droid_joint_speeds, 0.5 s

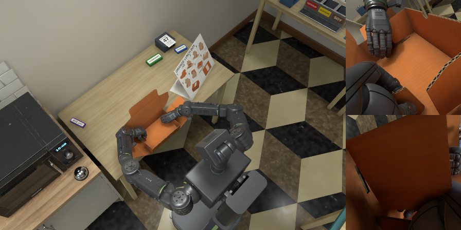R joints 38 44 -57 89 75 -34 -78, 573 -164 802, 61 -1 -79, 2 100 0, 35, tips 12 12 105, 18 60 105, 3 60 105, -11 61 102, -23 63 92. L joints 73 16 -99 46 131 -60 -76, 569 42 816, -12 -4 -99, 2 100 -4, 0, tips 16 -34 103, 18 -43 105, 3 -40 104, -10 -37 100, -21 -39 91. Torso joints 720. Base. Camera -106 399 2437, 36 -33 -87, -70 -71 -2

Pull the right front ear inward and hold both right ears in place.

[0.00, 0.00, 0.00, 0.00, 0.00, 0.00, 0.00, 0.71, 0.000, 0.004, 0.000, 0.000, -0.012, 0.000, 0.000, -0.017, -0.002, 0.000, -0.013, 0.000, 0.000, -0.014, 0.000, 0.00, 0.00, 0.00, 0.00, 0.00, 0.00, 0.00, 1.00, 0.000, 0.000, 0.000, 0.000, 0.000, 0.000, 0.000, 0.000, 0.000, 0.000, 0.000, 0.000, 0.000, 0.000, 0.000, 0.000, 0.000, 0.000, 0.000]
